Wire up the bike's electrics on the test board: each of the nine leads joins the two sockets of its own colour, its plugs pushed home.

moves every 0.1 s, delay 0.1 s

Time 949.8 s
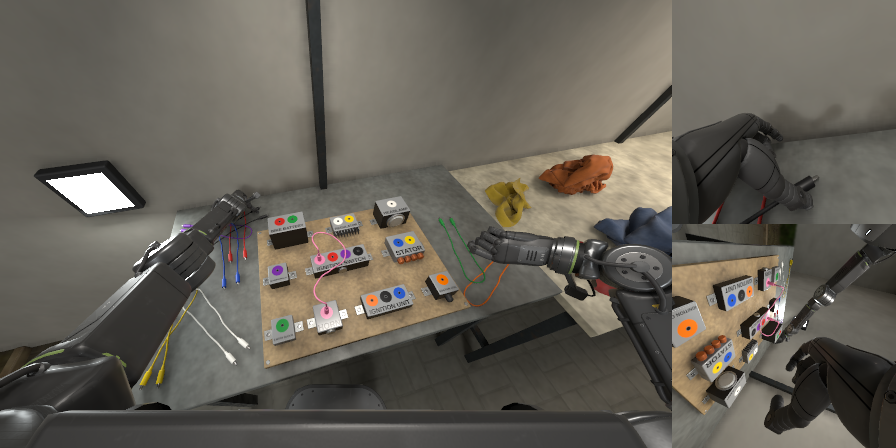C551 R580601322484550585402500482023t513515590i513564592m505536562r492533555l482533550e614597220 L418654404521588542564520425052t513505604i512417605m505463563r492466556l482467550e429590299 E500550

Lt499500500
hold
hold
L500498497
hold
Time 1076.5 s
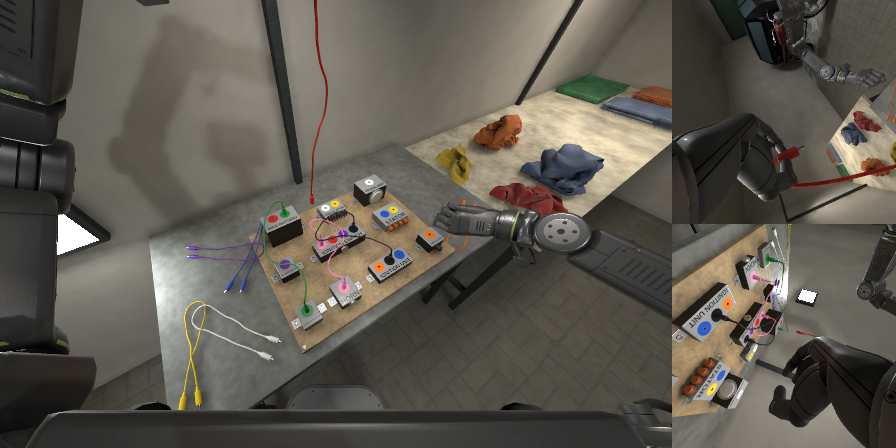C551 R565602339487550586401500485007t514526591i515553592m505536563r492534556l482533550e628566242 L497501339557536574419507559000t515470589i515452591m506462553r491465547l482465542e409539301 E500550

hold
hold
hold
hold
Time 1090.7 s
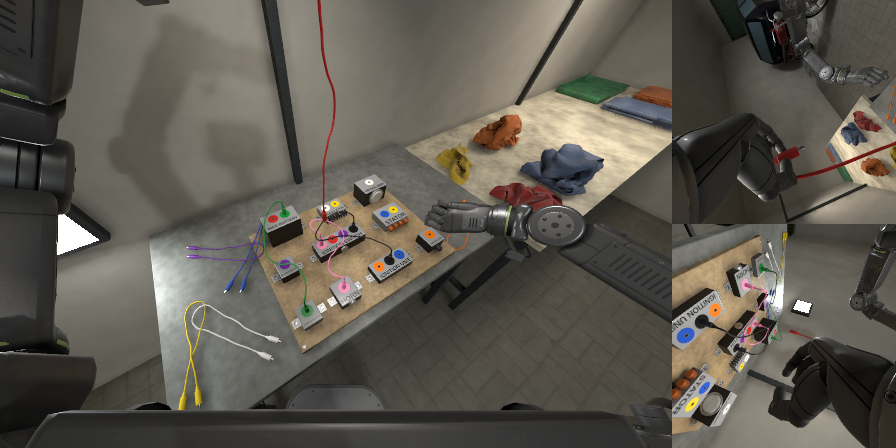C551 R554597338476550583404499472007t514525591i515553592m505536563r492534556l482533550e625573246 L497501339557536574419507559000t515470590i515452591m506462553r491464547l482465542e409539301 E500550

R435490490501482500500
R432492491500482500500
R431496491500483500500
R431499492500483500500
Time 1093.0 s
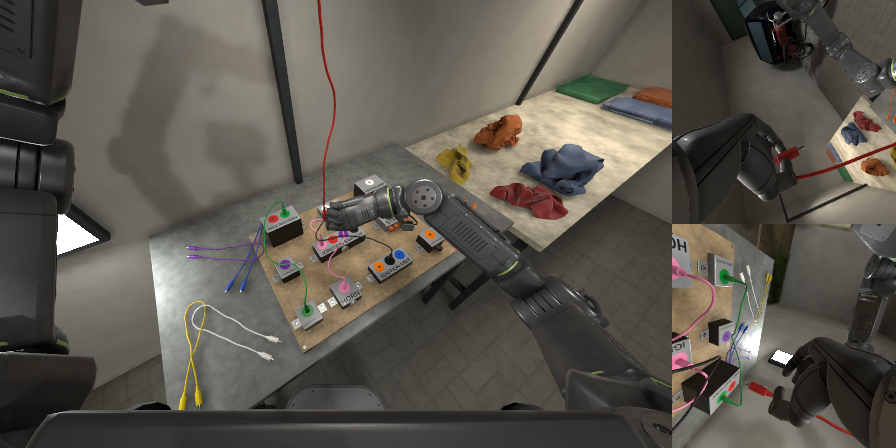C551 R498599338439549562428500430007t514525591i515553592m505536563r492534556l482533550e593598282 L497501338557536574419507559000t515470590i515452591m506462553r491464547l482465542e409539300 E500550

R497509504500499500500e497501502
R494514508
R491515511
R488512514
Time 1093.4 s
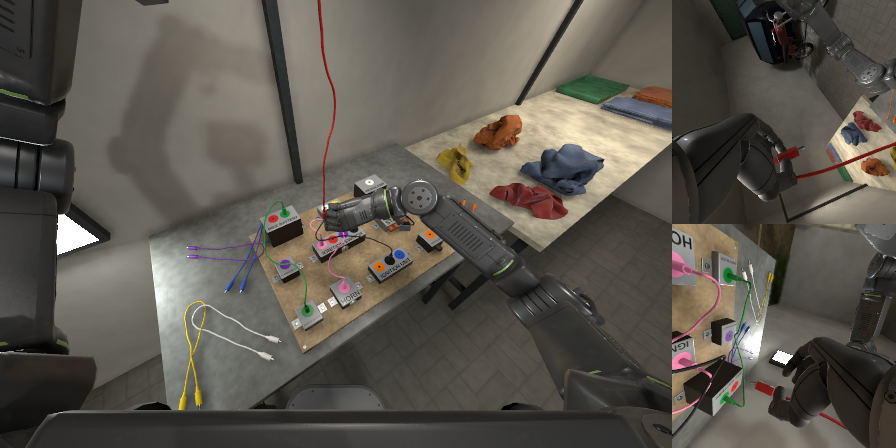C551 R497603341438549562429499430007t514525591i515553592m505536563r492534556l482533550e591598283 L497501338557536574419507559000t515470590i515452591m506462553r491464547l482465542e409539300 E500550

R486507515
R487503513
R490501509
R494500504
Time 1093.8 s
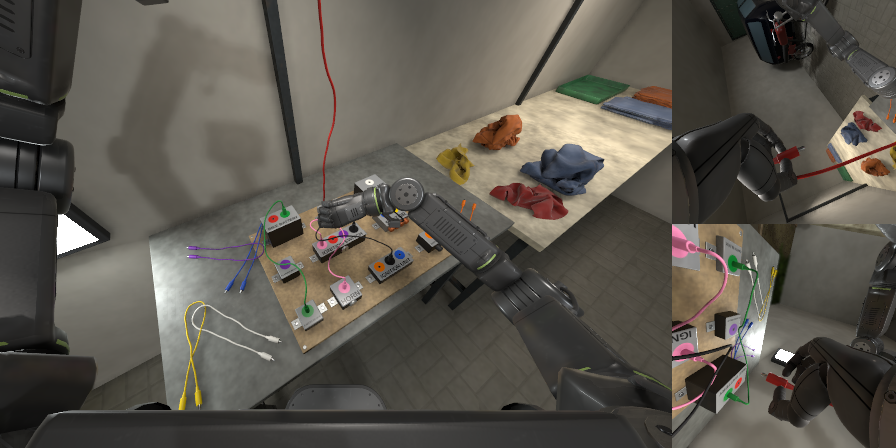C551 R493605345438549562429499430007t514525591i515553592m505536563r492534556l482533550e586599286 L497501338557536574419507559000t515470590i515452591m506462553r491464547l482465542e409539300 E500550

hold
hold
hold
hold
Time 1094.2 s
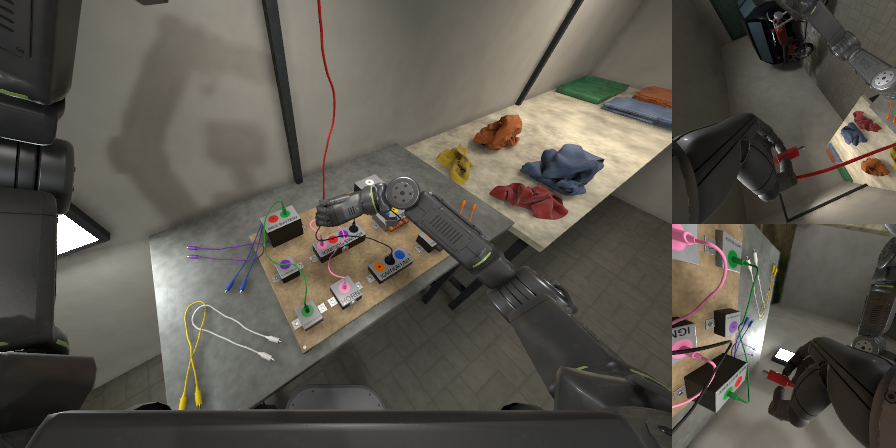C551 R492605346439549562429500430007t514525591i515553592m505536563r492534556l482533550e585599286 L497501338557536574419507559000t515470590i515452591m506462553r491464547l482465542e409539300 E500550

hold
hold
hold
Rt500505500i500495500
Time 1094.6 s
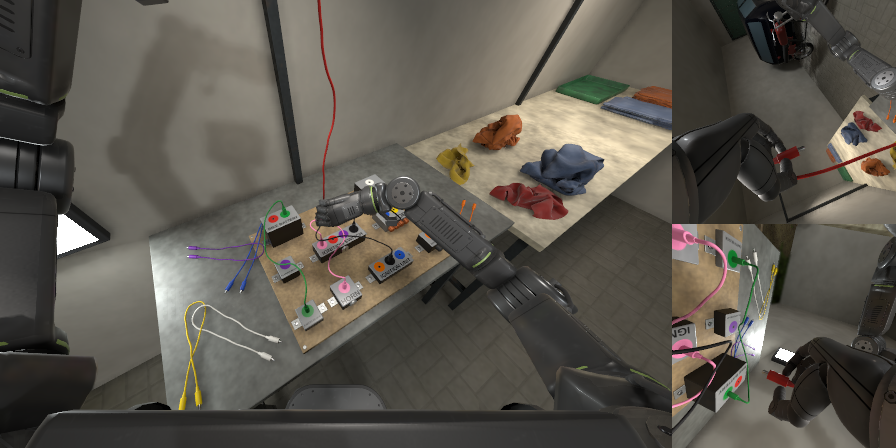C551 R492605346439549562429500430007t514525591i515553592m505536563r492534556l482533550e585599286 L497501338557536574419507559000t515470590i515452591m506462553r491464547l482465542e409539300 E500550

hold
Ri500495500
Rt500498500i500498500
Rt501504497i501494496m500500499r500500499l500500499
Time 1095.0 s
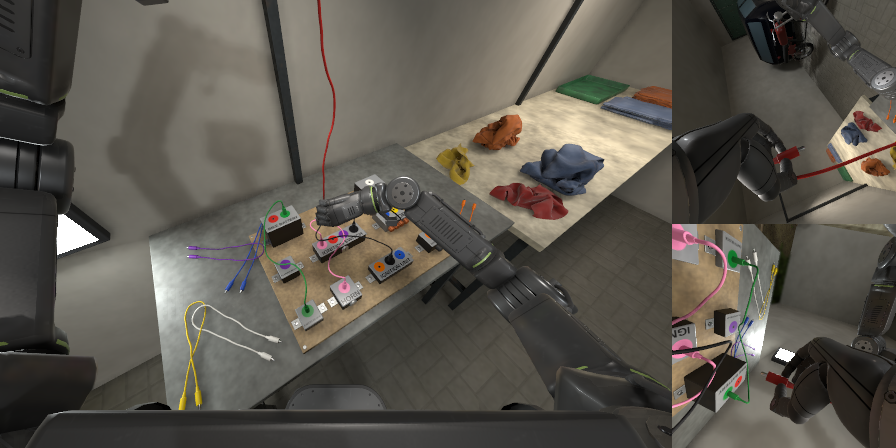C551 R492605346439549562429500430002t514528591i515550593m505536563r492534556l482533550e585599286 L497501338557536574419507559000t515470590i515452591m506462553r491464547l482465542e409539300 E500550

Rt502511493i503489492m500500497r500500497l500500498
Rt502516491i503485490l501500498
Ri501487492m500500497l501500498
Rt503516492i499486492m500500497r500500498l501500498
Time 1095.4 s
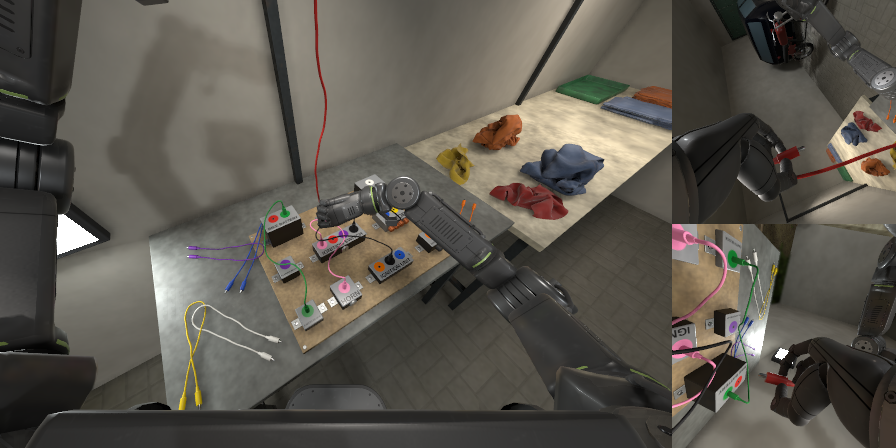C551 R492605346439549562429500430000t513529590i518547591m505536560r492534553l482533548e585599286 L497501338557536574419507559000t515470590i515452591m506462553r491464547l482465542e409539300 E500550

Rr500500498
Rm500500497r500500498l500500498
Rt503515491r500500498l500500498
hold
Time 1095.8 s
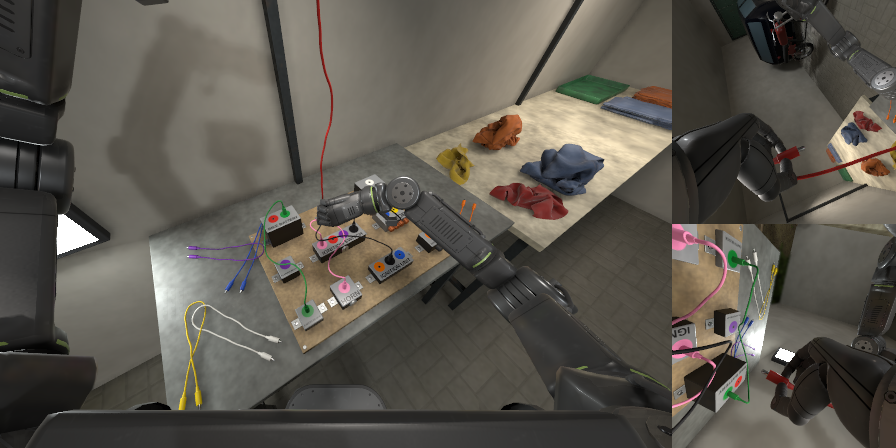C551 R492605346439549562429500430000t514529590i515548591m505536556r492534551l482533546e585599286 L497501338557536574419507559000t515470590i515452591m506462553r491464547l482465542e409539300 E500550

Rm500500498r500500498l500500498
R500498499 L496501500
R500495499 L488503504
R500492499m500501498r500501499l500501499 L475506510e489509495
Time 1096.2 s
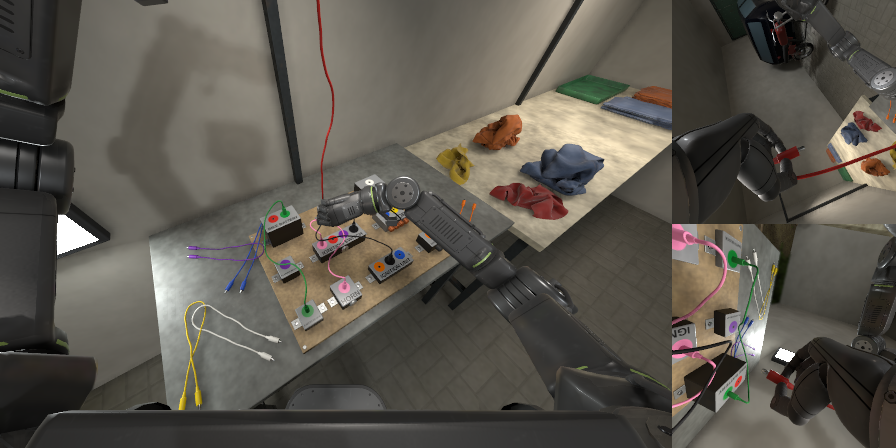C551 R492604346439549562429500430000t515530590i515548591m505536554r492533549l482533544e585599287 L496501339557536574419507559000t515470590i515452591m506462553r491464547l482465542e409540300 E500550

R500488499 L460510517e482514491
R500486499 L451513521e481516490
R500485499 L450513522t502486493i504516489e481516489
R500488498r499501499l500501499 L459511518
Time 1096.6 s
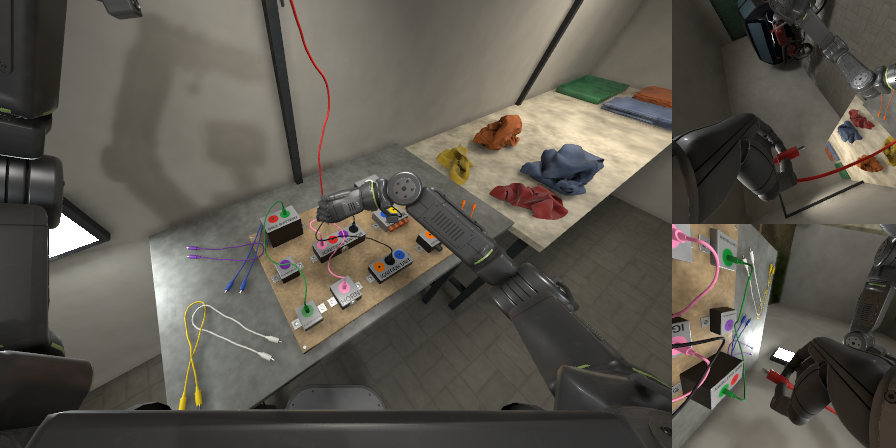C551 R492600346439549562429500430000t515530590i515548591m505537553r492534548l482534543e586597288 L482505345557536574419507559000t515470590i515452591m506462553r491464547l482465542e403545297 E500550

L475507510
hold
hold
R501499499
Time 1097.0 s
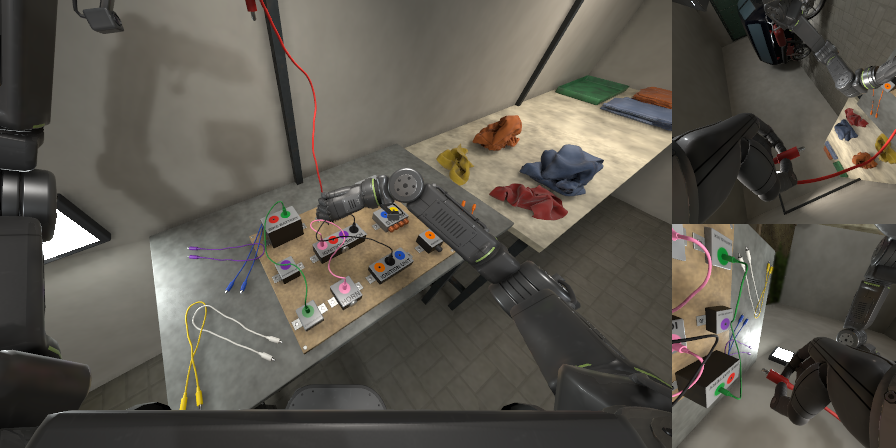C551 R492599346439549562429500430000t515530590i515548591m505537553r491535547l482535543e586597288 L475508348557536574419507559000t514470590i515452591m506462553r491464547l482465542e400547295 E500550

hold
hold
hold
L501499498
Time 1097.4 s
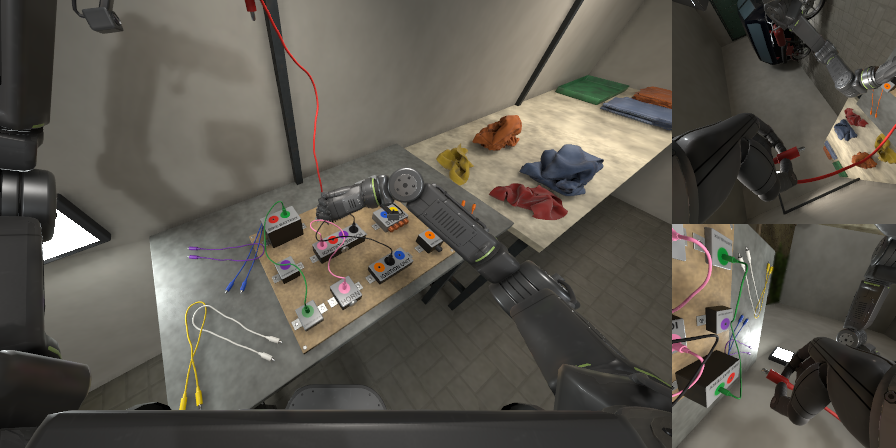C551 R492599346439549562429500430000t515530590i515548591m505537553r491535547l482535543e586597288 L475508348557536574419507559000t514470590i515452591m506462553r491464547l482465542e400547295 E500550

L502499498
hold
hold
hold
hold
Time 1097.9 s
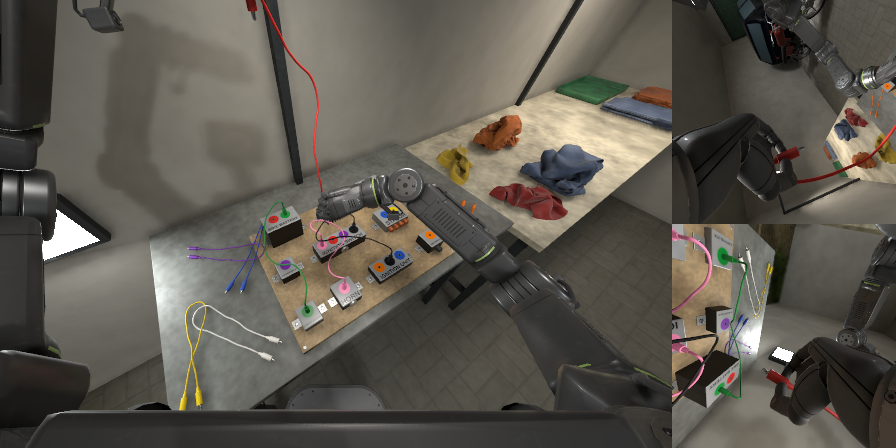C551 R492599346439549562429500430000t515530590i515548591m505537553r491535547l482535543e586597288 L476508348557536574419507559000t514470590i515452591m506462553r491464547l482465542e401547295 E500550

B501498506
B502495519
B503491534
B504488547
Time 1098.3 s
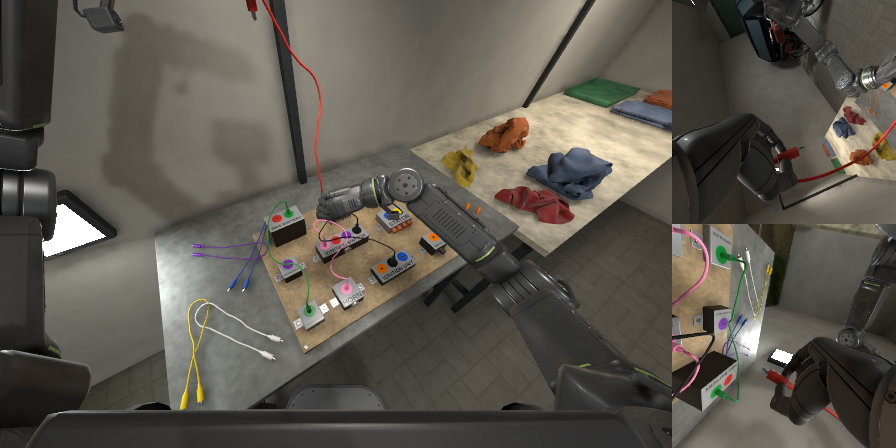C551 R492599346439549562429500430000t515530590i515548591m505537553r491535547l482535543e586597288 L476508348557536574419507559000t514470590i515452591m506462553r491464547l482465542e401547295 E500550

L501499498 B506485558
B507483567
B508482573
B508481575
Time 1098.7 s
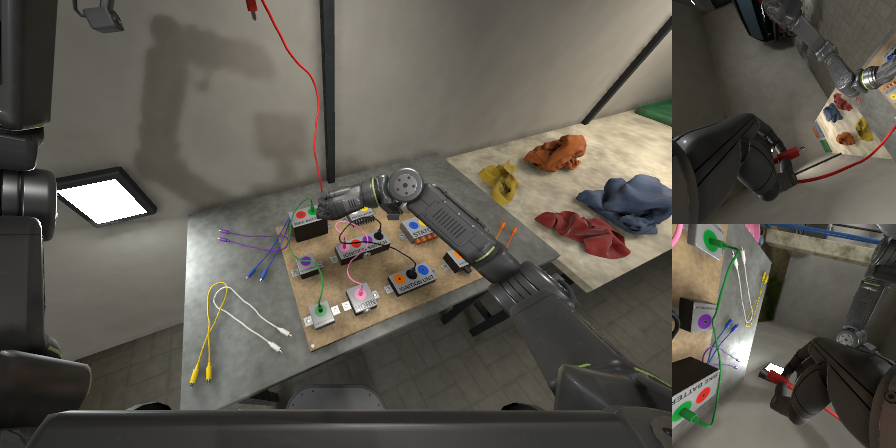C551 R492599346439549562429500430000t515530590i515548591m505537553r491535547l482535542e586597288 L476508348557536574419507559000t514470590i515452591m506462553r491464547l482465542e400547295 E500550

B508481575
B507482572
B506484565
B505486556
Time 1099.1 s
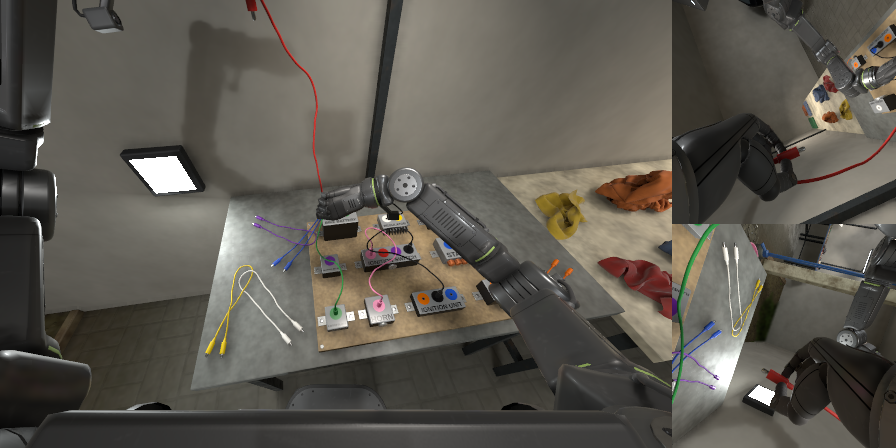C551 R492599346439549562429500430000t515530590i515548591m505537553r491535547l482535543e586597288 L476508348557536574419507559000t514470590i515452591m506462553r491464547l482465542e400547295 E500550

B504488544
B503492531
B502496516
hold
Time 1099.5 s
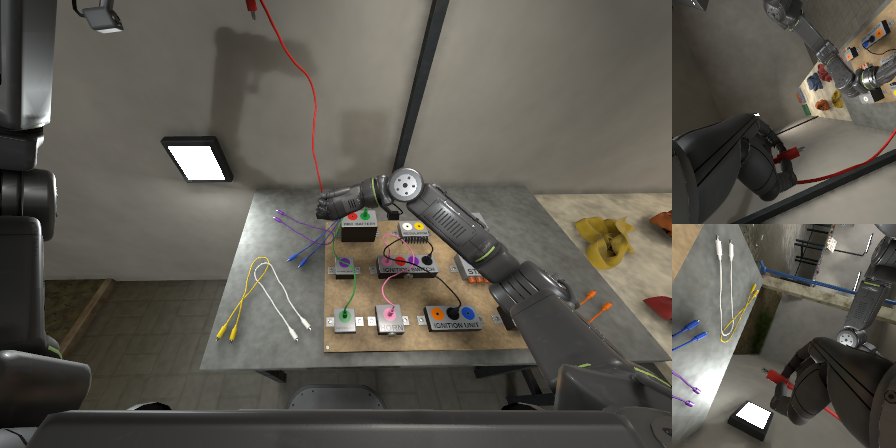C551 R492599346439549562429500430000t515530590i515548591m505537553r491535547l482535542e585597288 L476508348557536574419507559000t514470590i515452591m506462553r491464547l482465542e400547295 E500550

hold
hold
hold
hold
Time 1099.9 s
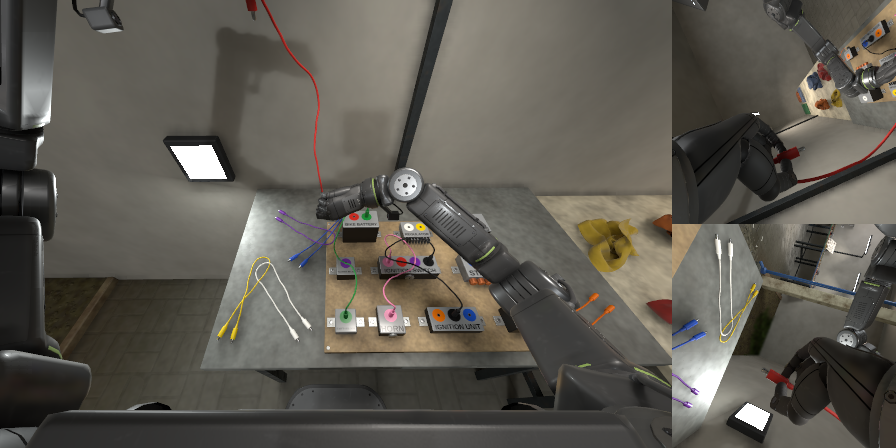C551 R492599346439549562429500430000t515530590i515548591m505537553r491535547l482535542e586597288 L476508348557536574419507559000t514470590i515452591m506462553r491464547l482465542e401547295 E500550

hold
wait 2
R501498498 L499499499
R506494497501501501500 L492499500
R513489496501502501500 L482500503
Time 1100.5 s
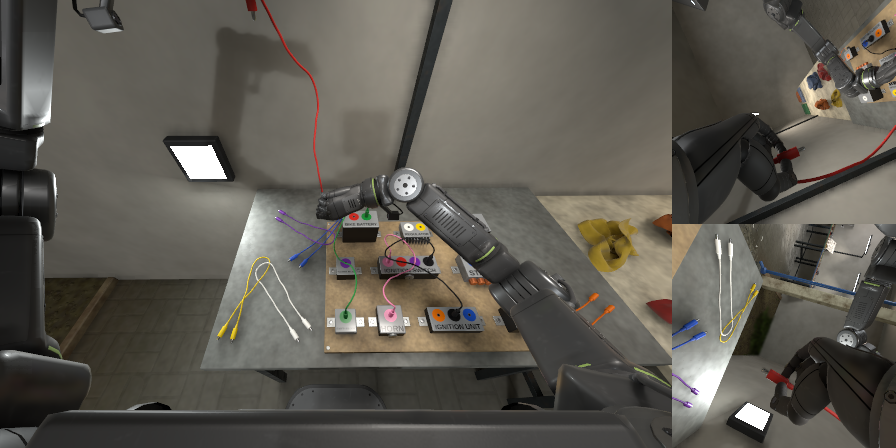C551 R492599346439549562429500430000t515530590i515548591m505537553r491535547l482535542e586597288 L475508348557536574419507559000t514470590i515452591m506462553r491464547l482465542e400547295 E500550

R524486493502503502500 L470504508e491503493
R535485490503504503500 L463510512500501500500e486502488
R546487487504505503500 L468524517500502500500e488508491
R554489485504505503500 L481540520500503500500e492519495
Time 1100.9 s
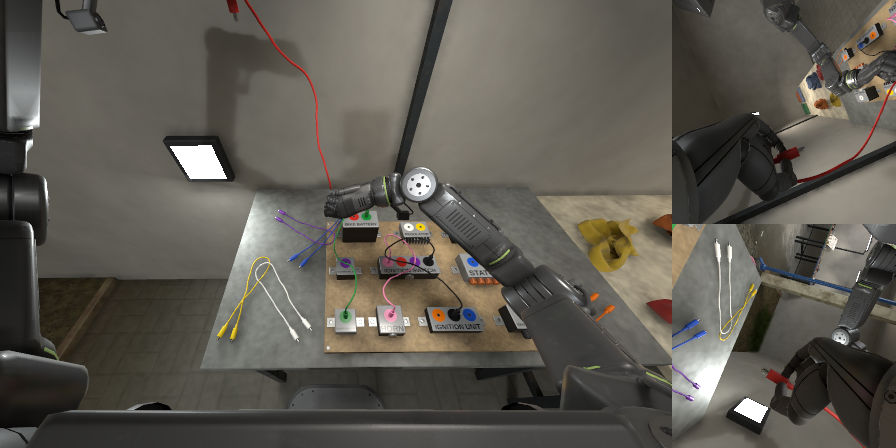C551 R500595344440546565426500432000t515530590i515548591m505537553r491535547l482535542e595596282 L466509351557536574420507559000t514470590i515452591m506462553r491464547l482465542e397548292 E500550

R559491484504505503500 L501552520500503500500
R562494484504504503500 L517559518500503500500
R563495484504504503500 L530559515500503501500
R563497483504505503500 L536558512500503501500
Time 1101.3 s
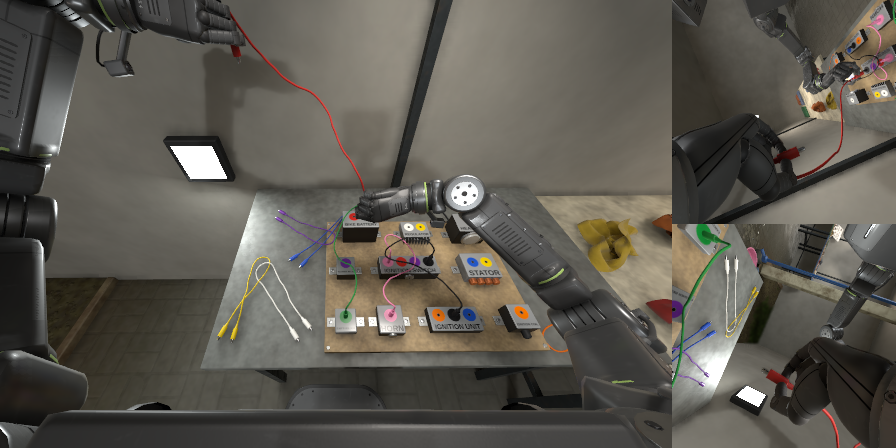C551 R519592340442541571423500437000t515530590i515548591m505537553r491535547l482535542e609593268 L466526358560535572422508562000t514470590i515452591m506462553r491464547l482465542e397558292 E500550

R562499483504505503500 L539556510500503501500
R562500483504505503500 L539556509500503500500
R561502484504505503500e526480451 L540555508
R560505484504505503500 L541556508500502500500
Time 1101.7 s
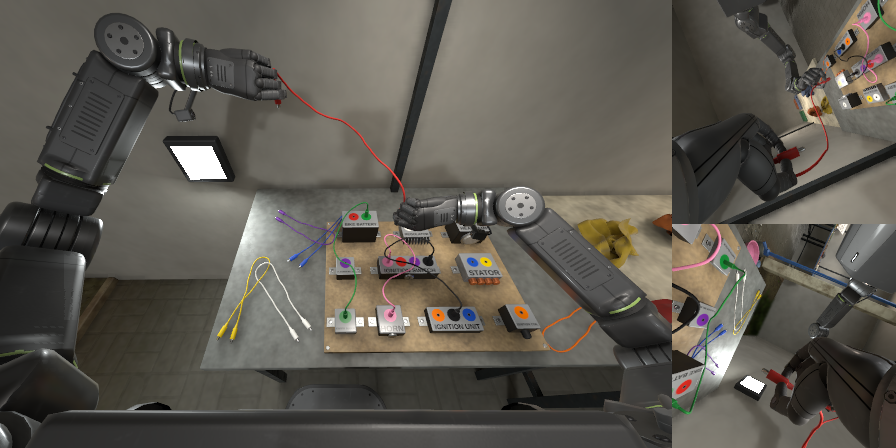C551 R540591334445536576419500441000t515530590i515548591m505537553r491535547l482535542e619588251 L478545362563536569424507565000t514470590i515452591m506462553r491464547l482465542e402569295 E500550

R555508485504505502500 L540555508500502500500
R547511487504505502500 L540556508500502500500
R534513491504504502500 L539556507500503500500e526526506
R522514494503504501500 L539556507e527524505
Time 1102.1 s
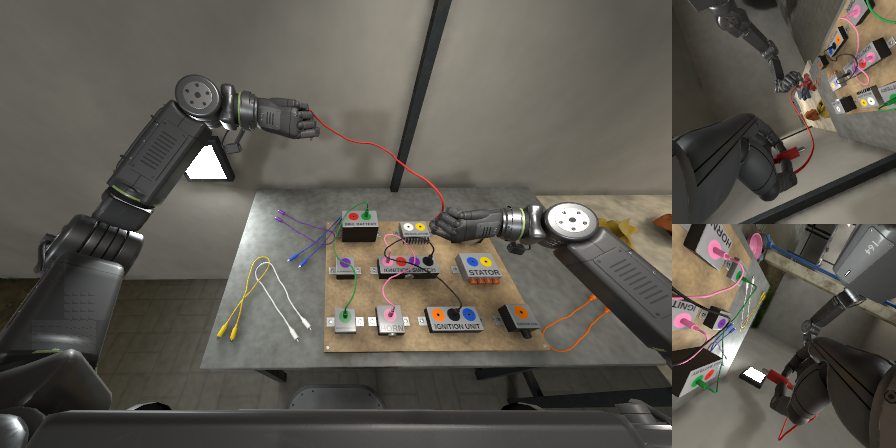C551 R557594330448531580416500446000t515530590i515548591m505537553r491535547l482535542e622585238 L492564366564536568426507567000t514470590i515452591m506462553r491464547l482465542e410578297 E500550

R512511496 L537557507500502500500e529524504
L536558506500502500500e531525503
L534560505500502500500e532525502
R499500499500500500500 L531561504500502500500
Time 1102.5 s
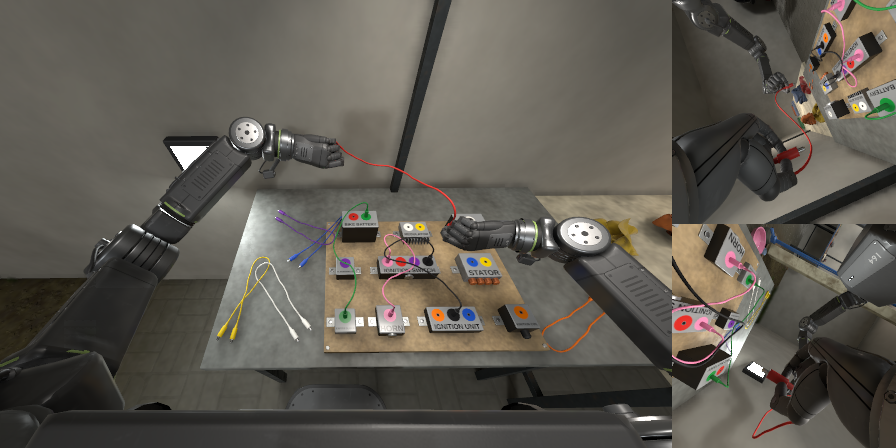C551 R562598329450529582415500448000t515530590i515548591m505537553r491535547l482535542e621587235 L505583368566536566428508569000t514470590i515452591m506462553r491464547l482465542e420586298 E500550

R499499499 L527562504501502500500
L523563503500502500500
L517559502500502500500t501485492i503515489
L511553500
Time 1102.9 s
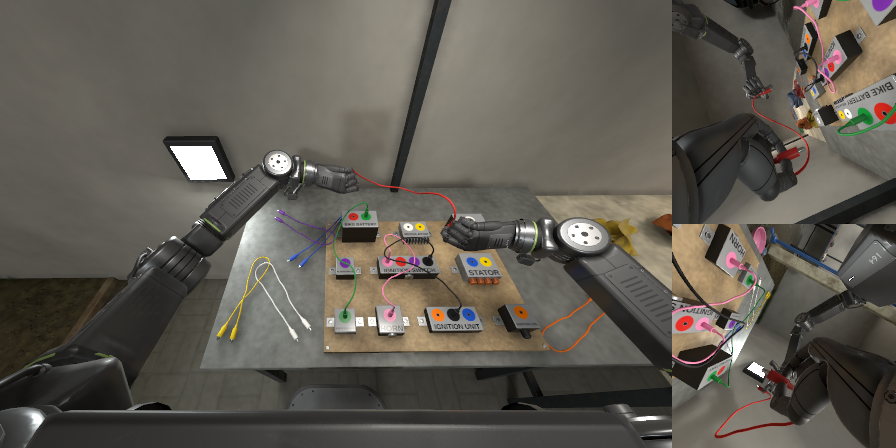C551 R562598329450529582415500448000t515530590i515548591m505537553r491535547l482535542e621587235 L514604370568536564430508571000t514470590i515452591m506462553r491464547l482465542e430594297 E500550

L505543499
L501534499e512507498
L500525498e508503500
L499518499e505500501
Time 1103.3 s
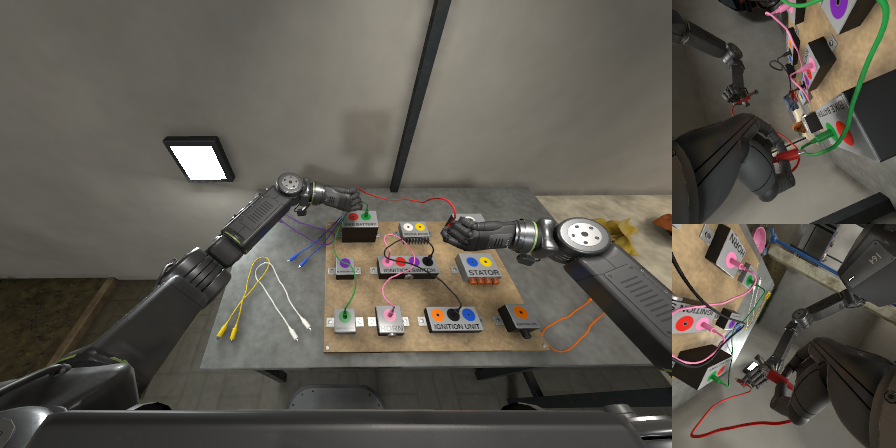C551 R562598329450529582415500448000t515530590i515548591m505537553r491535547l482535542e621587235 L516618370569535563430508571000t512470589i516452591m506462553r491464547l482465542e435598296 E500550

L499510499e503499501
L499505499500500501500e502499502
hold
hold
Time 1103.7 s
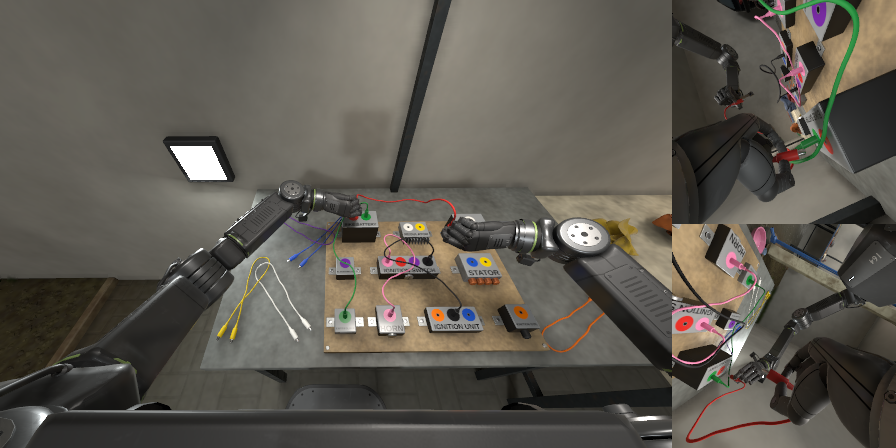C551 R562598329450529582415500448000t515530590i515548591m505537553r491535547l482535542e621587235 L516622370569536563430507571000t512470590i516452591m506462553r491464547l482465542e435598296 E500550

hold
Lt505485492i502515490
hold
L498499499
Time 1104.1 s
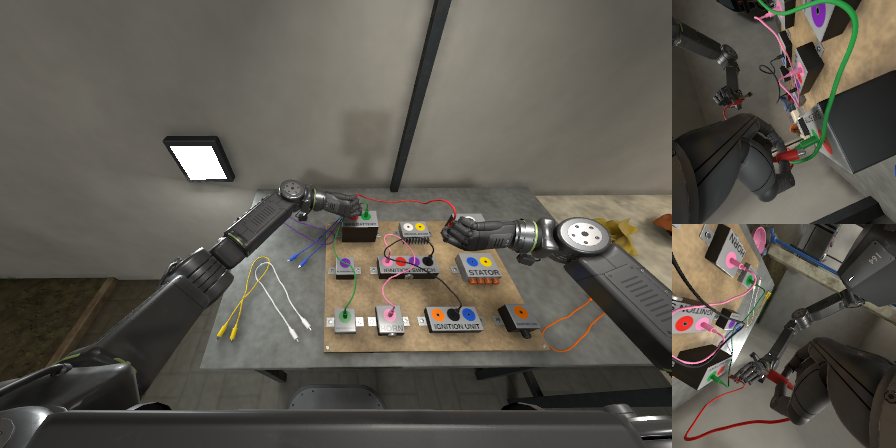C551 R562597329450529582415500448000t515530590i515548591m505537553r491535547l482535542e621587235 L516622371568536563430507571000t513470590i516452591m506462553r491464547l482465542e435598296 E500550

R498499498 L497498499
hold
hold
hold
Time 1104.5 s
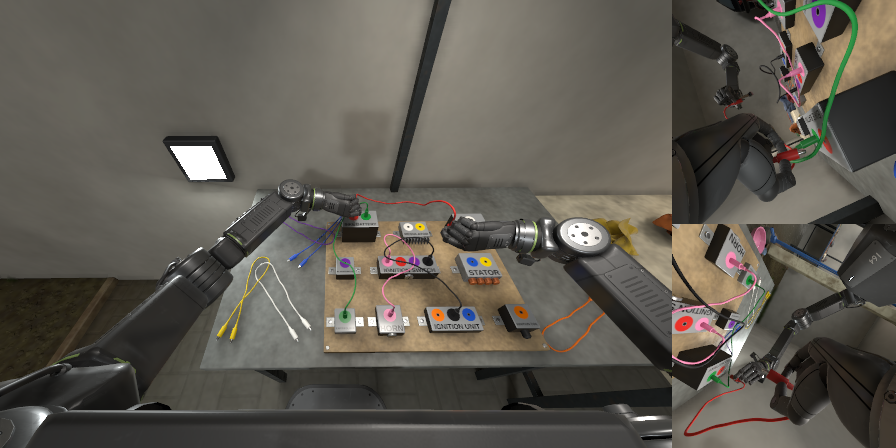C551 R561597329450529582415500448000t515530590i515548591m505537553r491535547l482535542e621587235 L516622371568536563430507571000t513470590i516452591m506462553r491464547l482465542e435598296 E500550

hold
L499503500495499497500
L500508502489498495500
L500512502485497493500
L500513502484496494500
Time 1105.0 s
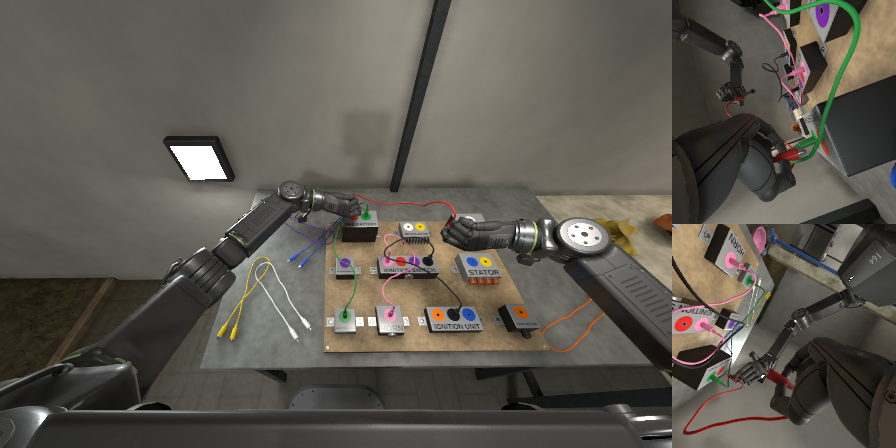C551 R561597329450529582415500448000t515530590i515548591m505537553r491535547l482535542e621587235 L516624371569539561430517569000t513470590i516452591m506462553r491464547l482465542e438598296 E500550

L499511500488497496500
L499508500t505485492i502514491
L499505499t504484491i502515491
hold
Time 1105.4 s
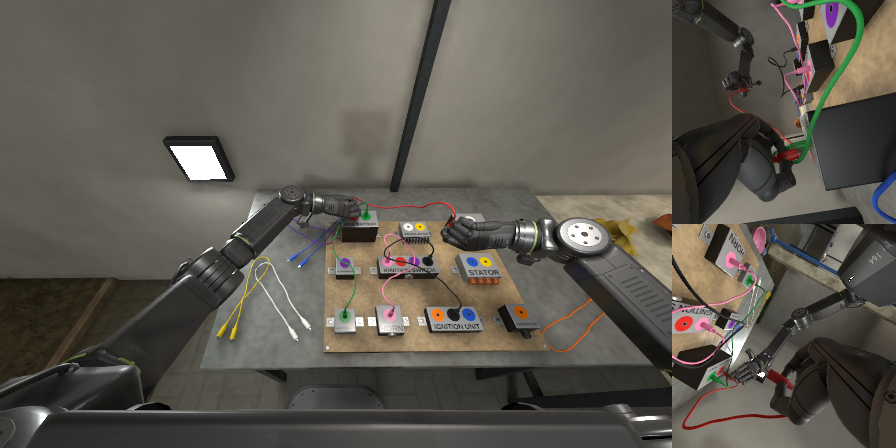C551 R561597329450529582415500448000t515530590i515548591m505537553r491535547l482535542e621587235 L516628372569543558429526565000t513470590i516452591m506462553r491464547l482465542e441598296 E500550

hold
hold
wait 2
L498499498
L498500498
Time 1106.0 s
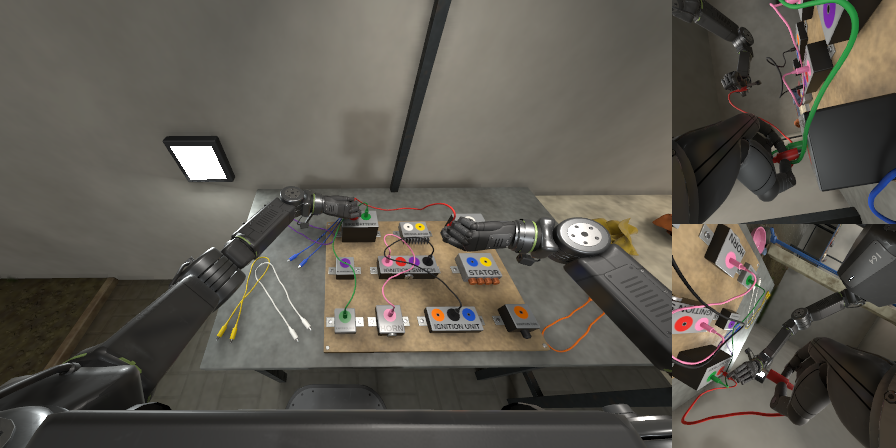C551 R561597329450529582415500448000t515530590i515548591m505537553r491535547l482535542e621587235 L516628372569543558429526565000t513470590i516452591m506462553r491464547l482465542e441598296 E500550

L498502498
L498503499500500499500
L498504498
Rt501515491i503485490r500501499 L497504497
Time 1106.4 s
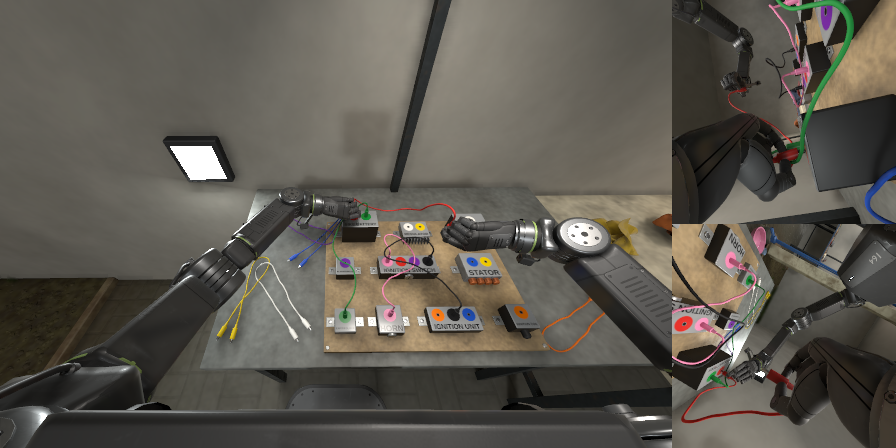C551 R561597329450529582415500448000t515530590i515548591m505537553r491535547l482535542e621587235 L516629372569543558429527565000t513470590i516452591m506462553r491464547l482465542e441599296 E500550

L498505497
L498506498
hold
L498505499
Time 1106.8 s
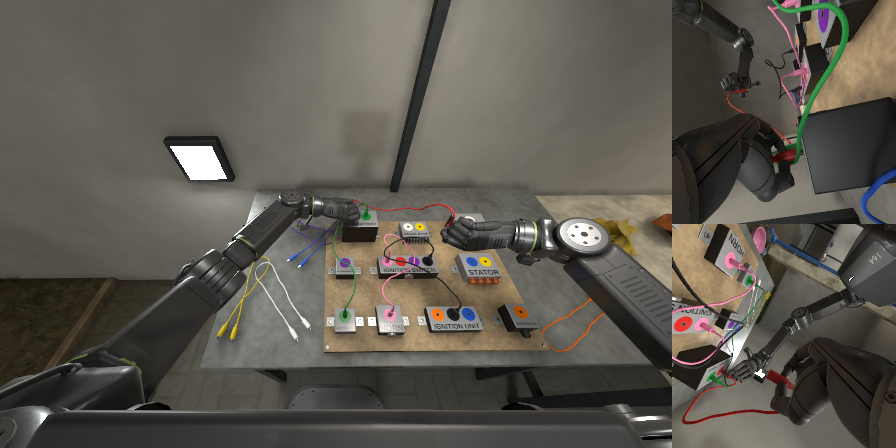C551 R561597329450529582415500448000t515530590i516548591m505537553r491536547l482535542e621587236 L516630372569542558429527565000t511470589i516452591m506462553r491464547l482465542e442599297 E500550

hold
hold
Lt506482489i504518488
L498504499t507477484i505523482
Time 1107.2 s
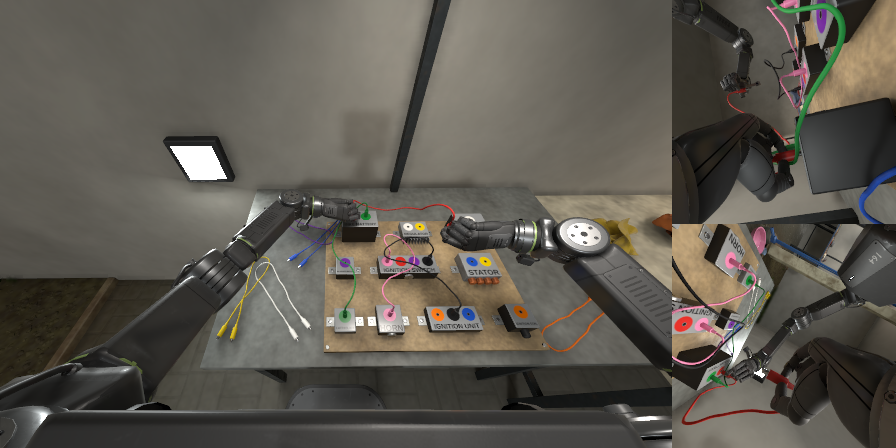C551 R561597329450529582415500448000t515530590i516548591m505537553r491536547l482535542e621587236 L516630372569542558429527565000t511469589i516452591m506462553r491464547l482465542e442599297 E500550

L498506499t507476483i505523481
L498508499i506523481
L498509499t508476483
L497509500i506524481
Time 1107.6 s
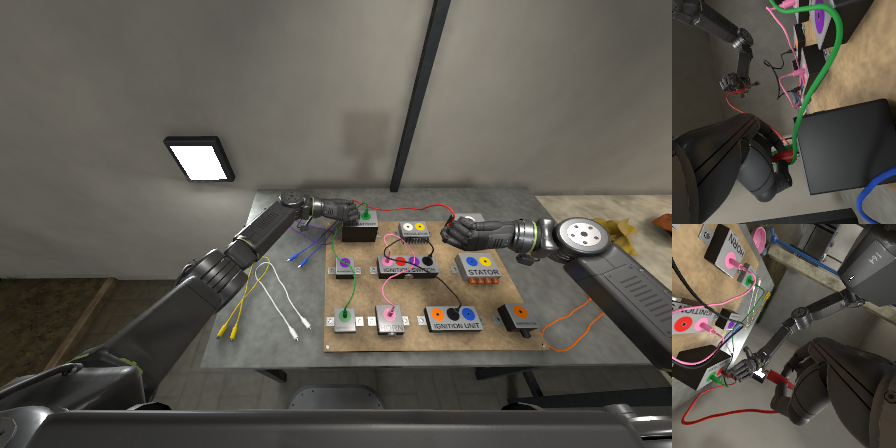C551 R561597330450529582415500448000t515530590i516548591m505537553r491536547l482535542e621587236 L515631372569542558429527565000t509468589i515452591m506462553r491464547l482465542e442599297 E500550

L497509500
R498500501
hold
hold
hold
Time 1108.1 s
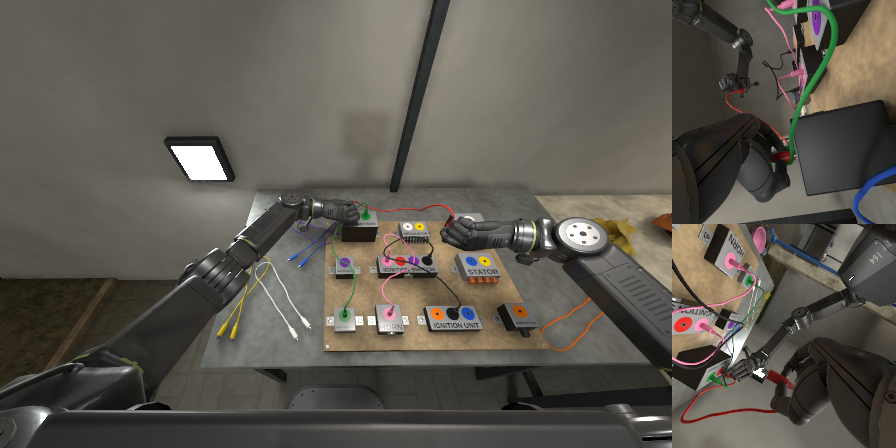C551 R561597330450529582415500448000t515530590i516548591m505537553r491536547l482535542e621587237 L515631372569542558429527565000t508467588i515452591m506462553r491464547l482465542e443599297 E500550

L498503499503501505500t510479486i506522483m500500501l500500501
L499500498506502509500t508489494i503513492m500501504r500502502l500500502
L499496498509502512500t505502500i500500499m500501507r500501504l500501504
L499493499510502513500t505506502i500495501m500499506r500501505
L499488498510503513500t505507502i499495501m500500505r500501504l500501503
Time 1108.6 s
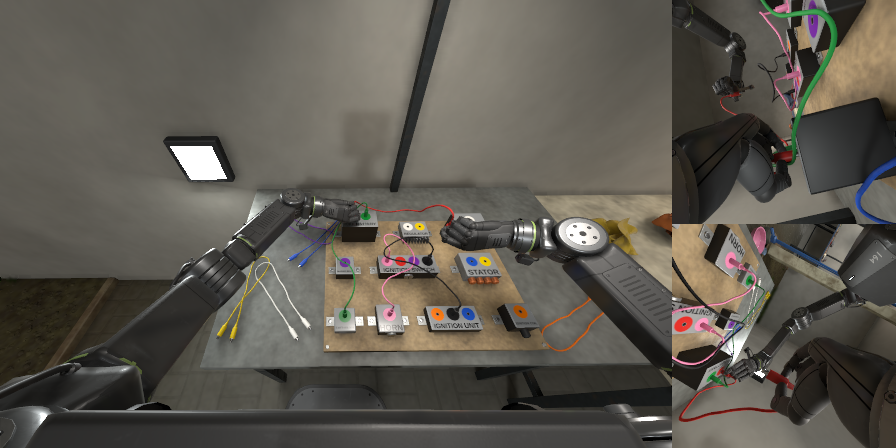C551 R561597330450529582415500448000t515530590i516548591m505537553r491536547l482535542e621587236 L515631371566545560428516568000t510470589i515450591m506463558r491465550l481465545e439598297 E500550

L500485497510503512500t505506502m500500504r500500502e485487506
L500487496507502508500t504504501r500500502l500500501
Lt502501500i500500499l500500501
L499497498501501502500t499499500r500500502
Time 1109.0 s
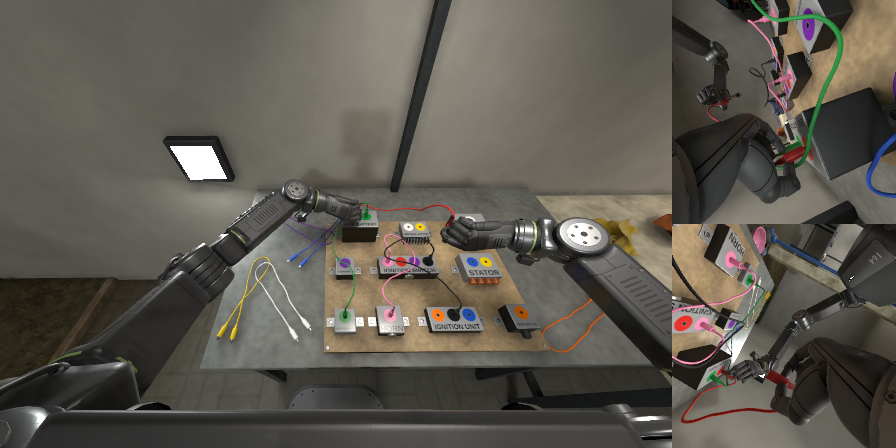C551 R561597329450529582415500448000t515530590i516548591m505537553r491536547l482535542e621587235 L516627371562547563429500570009t516476591i514446592m506463562r491466553l481466547e435595298 E500550

Li500501500l501500501
hold
Lr500500501
Ll500500501
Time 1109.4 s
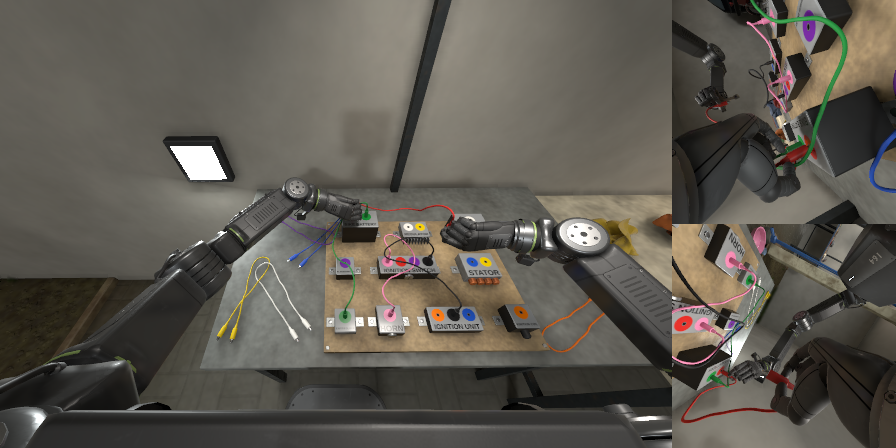C551 R561598329450529582415500448000t515530590i516548591m505537553r491536547l482535542e621587235 L516627371562548562429499571007t515475591i515447592m506463562r491466555l482466549e435595298 E500550

hold
L498499499t500496500i501505500l500501501
L496498499
L496498499i501506500
Lt500498500i501506500
L498499499t500497499i501505499
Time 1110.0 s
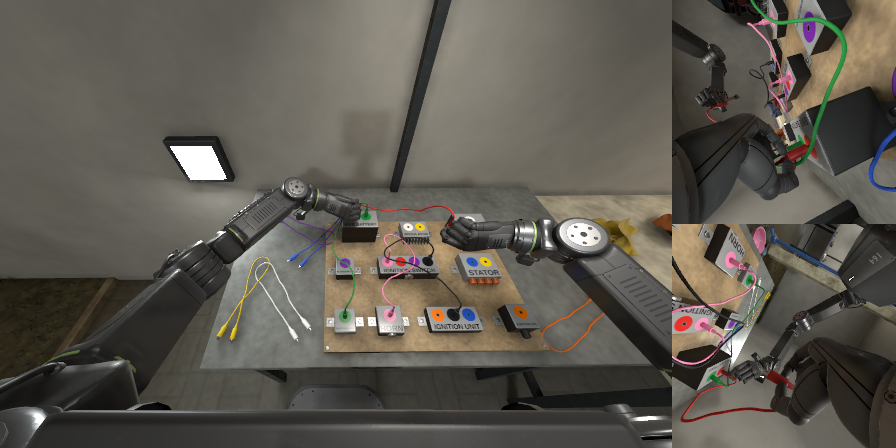C551 R561598329450529582415500448000t515530590i516548591m505537553r491536547l482535542e621587235 L515627371562548562429499571001t515472591i516452592m506463562r491466555l482467550e434595298 E500550

Lt500501499i500501499
L499500499t500498497i500503497m500500499r500500499
Lt500496497i500505496m500500497r500500497l501500498
Rt503515491 L501500498i501505497
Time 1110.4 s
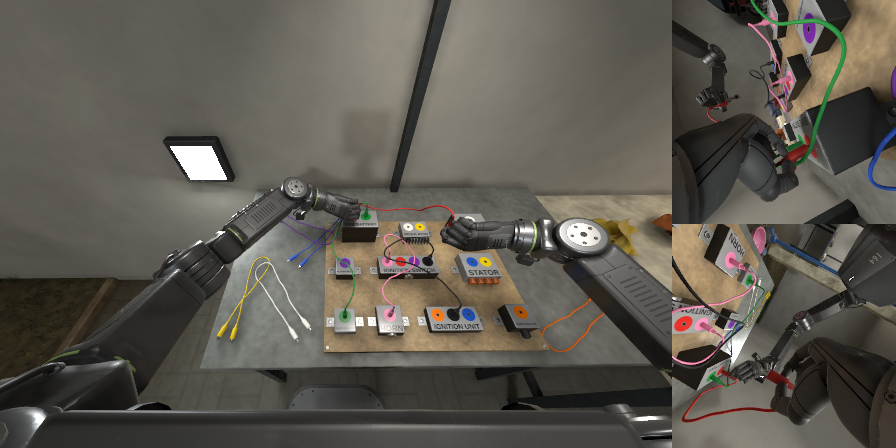C551 R561598329450529582415500448000t515530590i516548591m505537553r491536547l482535542e621587235 L515627371562548562429499571001t515472590i516454592m506463562r491466555l482467550e434595298 E500550

Lt500495498i501506498m500500497
L502500497m500500497r500500498l501500498
L501500498r500500498
Lt501494498i501505497m500500497r500500498l500500498
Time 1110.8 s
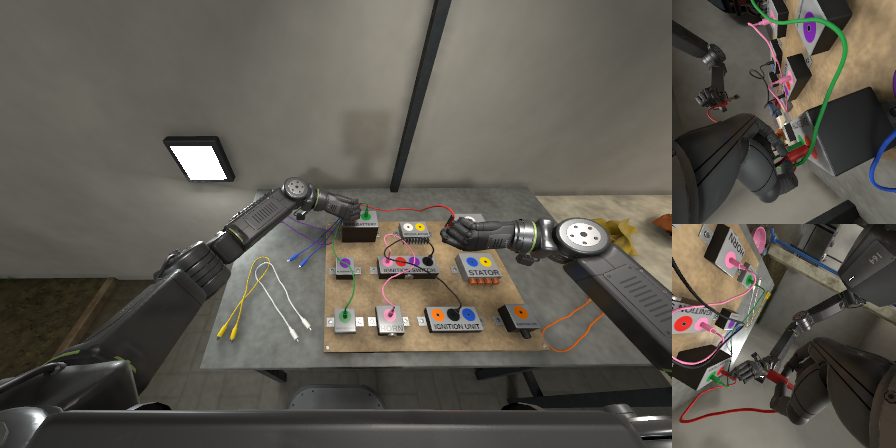C551 R561598329450529582415500448000t515530590i516548591m505537553r491536547l482535542e621587235 L515627370562547562429499571001t514472590i515454592m506463558r492466552l483467547e435595298 E500550

hold
Lm500500497r500500498l500500498
hold
Lt502493497i502507496m500500498r500499498l500499498
